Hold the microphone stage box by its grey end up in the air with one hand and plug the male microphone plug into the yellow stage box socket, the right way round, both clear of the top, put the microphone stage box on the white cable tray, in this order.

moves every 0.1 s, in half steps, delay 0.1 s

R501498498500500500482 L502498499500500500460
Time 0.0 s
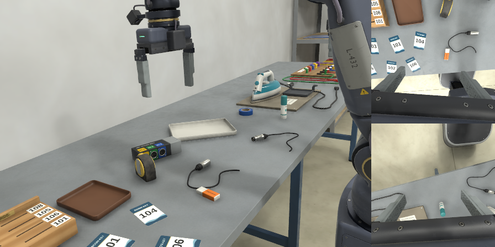C518 R634539544500600500428500430110e673479476 L487534419500600500572500569110e550482374

R493502496498504501500 L501502502502504501460
R478506491496508501500 L504510507504508501460
R453516484491516502500 L506522516506518500500
R428522476487524502500 L509532526511528499460
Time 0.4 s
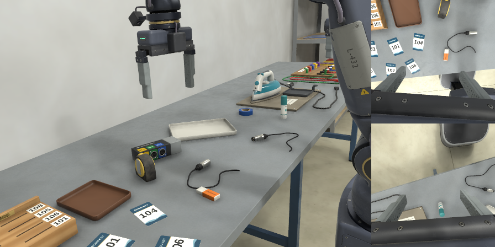C518 R630540542500600498425498434100e672480476 L487536421500600502575499566100e551482374

R413528471482530503500 L510538535515532500460
R405530469480534504500 L512540537515534500461
R405530469480534504500 L512540535515536500500
R404528471482534505500 L512540535515536500500
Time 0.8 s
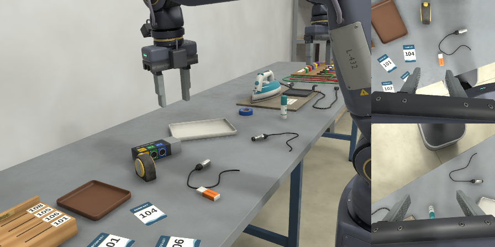C518 R612546537496599485412489453092e663481482 L489544428502599511588494546043e550482373

R405528469482532505500 L512540535515536500500
R405528469482532505500 L512540535515534500500
R406528472482532505500 L512538535514534502500
R402528470482534505500 L514540536515536500500
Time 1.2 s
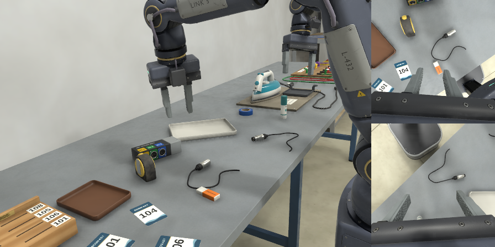C518 R591552531489596474404482477092e652483488 L491553436506598520597490521040e548483374

R404528471482534505500 L512540535515536500500
R406528473482534505500 L513540533515534500500
R406526473480532504500 L513540533515534500500
R404528471480532504500 L514540536515536500500
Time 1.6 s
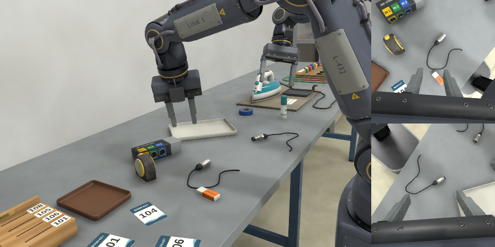C518 R571558525479591465402479504092e640488492 L494562443512595528599489494040e544485376

R404528473482534505500 L512538535515534500500
R404526473482534505500 L515538534515534500500
R404526473482534505500 L515540534515536500500
R403528475481534507500 L515540534515536500500
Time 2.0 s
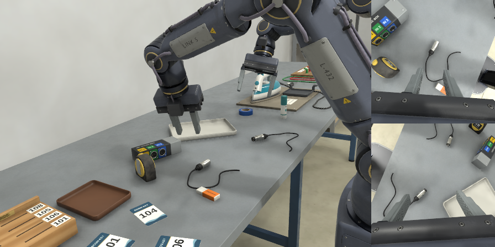C518 R550564519467585459407479530092e629493495 L496571451520592533594491468040e538489379

R403528475481534507500 L513540533515534500500
R403526475482534505500 L515538534516534501500
R405526475482532505500 L515538532514532502500
R405526475482532505500 L514536529512530502500
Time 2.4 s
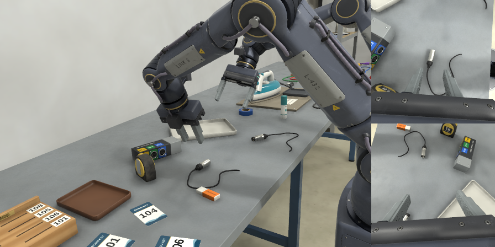C518 R532570515456579457417482552092e619500496 L499578457528589537585496447040e530495382

R404526477484534506500 L514540523508522500500
R404526477484534506500 L512548516504510499500
R404526477482534505500 L512546510502504501500
R404526477482534505500 L508536507
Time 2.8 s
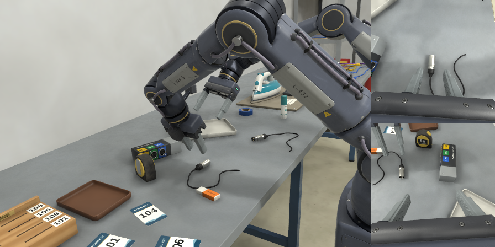C518 R511576509444572459432488572092e608508496 L501588463533587537575500434040e524501386

R408524478484532506500 L505520504
R412524480484530506500 L504508501
R428526482486524504500
R450530487493516504500
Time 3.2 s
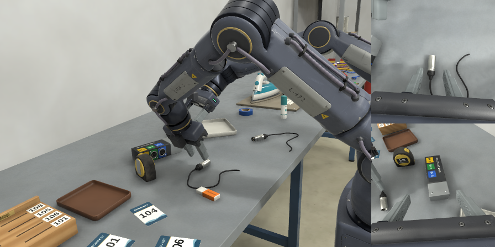C518 R491582505433565464451498587092e597518493 L502593464533587537574500433040e523503387

R469528493497508503500
R483524495499504502500
R492516498
R501506498
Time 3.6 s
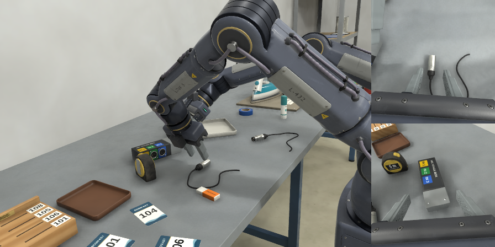C518 R482589503430563467458501591092e592526491 L502593464533587537575500433040e523503387

hold
hold
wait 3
R504496499 L504496501
hold
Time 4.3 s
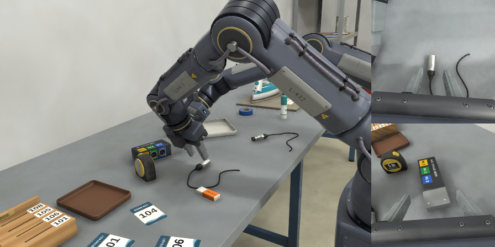C518 R482589502430563467458500591092e592526491 L502593464533587537575500433040e523503387

R504496499
L504498499
hold
R502500501 L502500501
R496510499 L503508503
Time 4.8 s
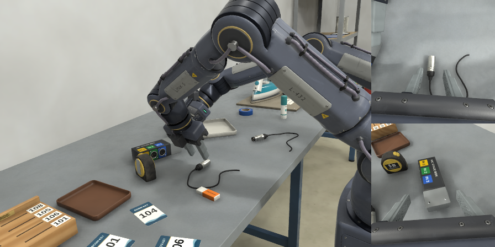C518 R483589502430563467458500591092e592526491 L502593464533587537575500433040e523502387

R491524495 L505520504
R481542492 L506534508
R476552491501500502460 L505542510500500500460
R480546492501500502460 L506538508
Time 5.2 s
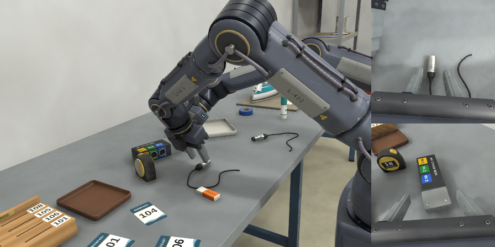C518 R481593502430563467458500591092e589531491 L503596464533587537575500433040e521504388

R489528497500500500460 L505524506
R496510499500500500500 L504510501
hold
R502498499500500500460
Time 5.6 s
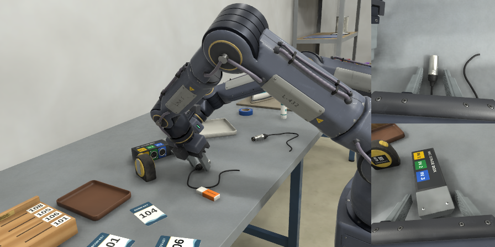C518 R477601501430563467458500591078e586539490 L503603466533587537575500433040e519507390

R504498499500500500460
R502498501500500500490
R502498499500500500490 L504498501
R502498499500500500490
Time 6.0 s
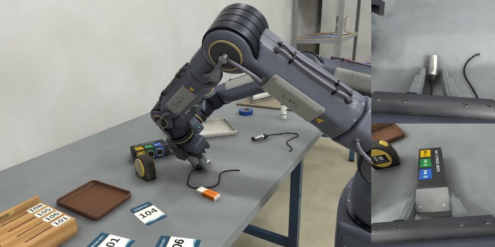C518 R476601501430563467457500590056e586539490 L503603466533587537575500433023e519507390

hold
hold
R510486503 L499484498
R517468507 L497468495
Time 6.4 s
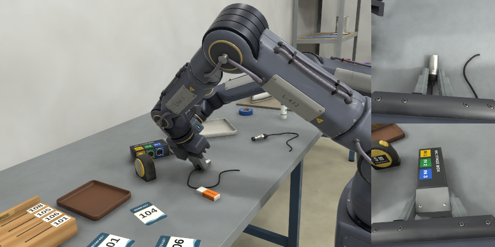C518 R476601500430563467457500590056e586539490 L503603466534587537575500433018e519507390

R528444511499502504500 L496444493500498500500
R542430513498504506500 L500430494499496498500
R562434517500508508500e556408517 L513428506495490488500
R580446520498512512500e573406526 L527434521491486481500
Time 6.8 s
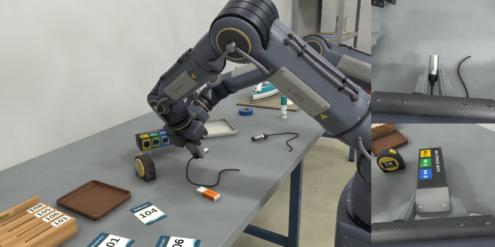C518 R483590503428562468459499591056e591528492 L502591465534586538576498435018e523503388

R592452520495516515500 L540436533489482476500
R599454519495518515500 L547436537489478476500
R602454516497520516500 L549436538489476474500
R600454516497518516500 L547436537490476472500
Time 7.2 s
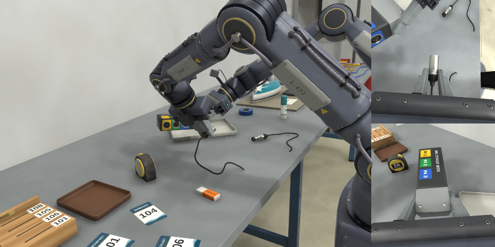C518 R502581507419554477472497596056e610509499 L510578472543583536583480448018e526499390

R600454516497518516500 L547436539488476471500
R599456518495518515500 L546436541487478473500
R599456518495518515500 L547436539489478474500
R597456517497516518500e614494522 L545438539489478474500
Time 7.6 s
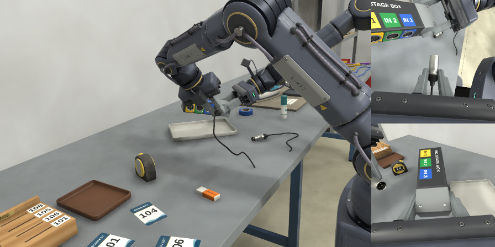C518 R523571511411544489486497599056e637502509 L520564480553576537584459465018e529498394

R597456517497518518500e594472485 L545436539489476474500
R595454516497518518500e576454456 L545436539489476474500
R595452518499518518500e569452446 L543438536489478474500
R594454520499520518500e566458443 L539444537490480476500
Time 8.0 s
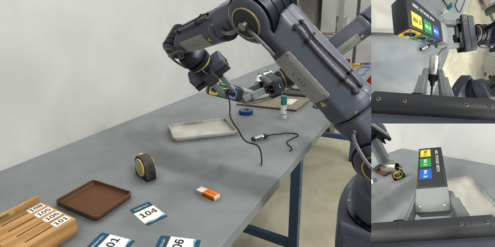C518 R544563514406533500500498600056e658496507 L529551489560569541579441484018e532496397

R574464516498516514500e548470452 L530462540494486484500
R553472512497510510500 L518478543497492491500
R523482507498504506500 L509492538
R508492502 L506498529
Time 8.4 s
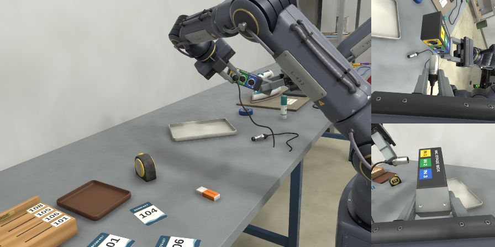C518 R558556517404527509510500600056e669488496 L534544498563564543573432493018e533496402

L504498516
hold
R500494500501500502500 L501498498
hold
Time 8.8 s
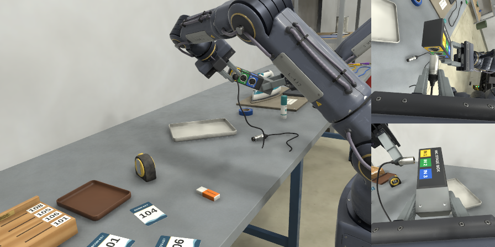C518 R558556518404526509510500600056e670488495 L535544501563564543573432493018e532498405

hold
R501498498
hold
L499500496
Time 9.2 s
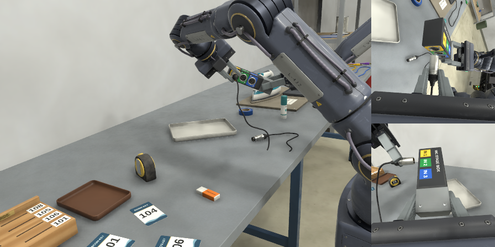C518 R558556518404526510510500600056e670488495 L535544501563564544573432493018e532498405

hold
hold
hold
hold
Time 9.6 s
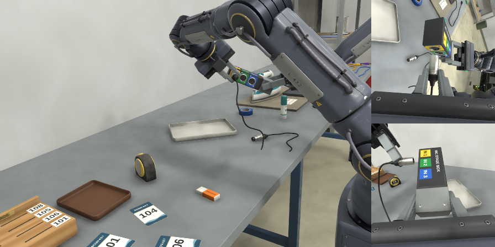C518 R558556518404526510510500600056e670488495 L535545501563564544573432493018e532498405

hold
L501498498
hold
hold
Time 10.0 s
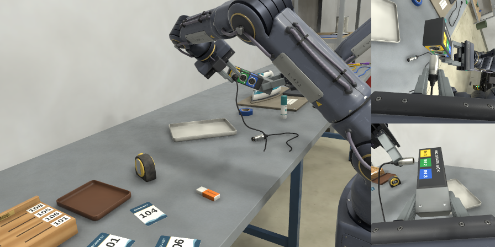C518 R558556518404526510510500600056e670488495 L534545501563564544573432493018e532498405

hold
hold
hold
hold
